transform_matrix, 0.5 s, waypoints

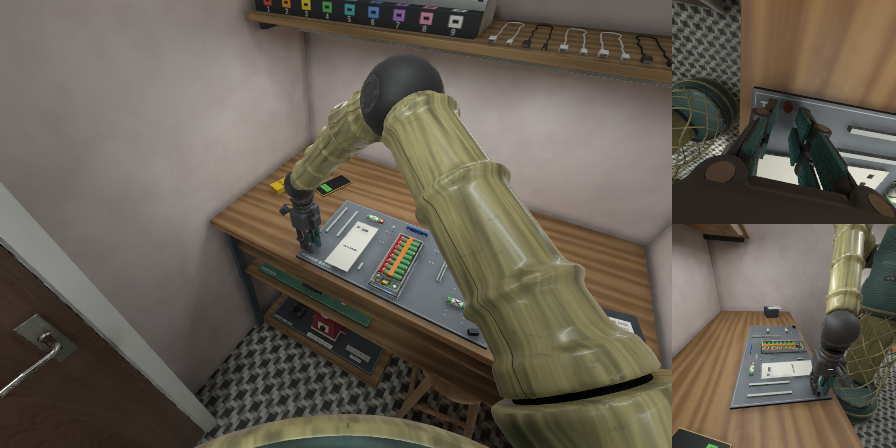R 837 28 42, -7 -8 -99, 75 -66 0, 25. Base. Camera 133 -6 797, 72 -5 -69, -7 -100 0
matrix: 0.652 0.755 -0.067 0.837 0.751 -0.656 -0.078 0.028 -0.103 0.000 -0.995 0.042; gripper: 0.025
base: 0.000 0.000 0.000

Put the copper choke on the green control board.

matrix: 0.650 0.757 -0.066 0.837 0.753 -0.654 -0.078 0.027 -0.102 0.002 -0.995 0.034; gripper: 0.000
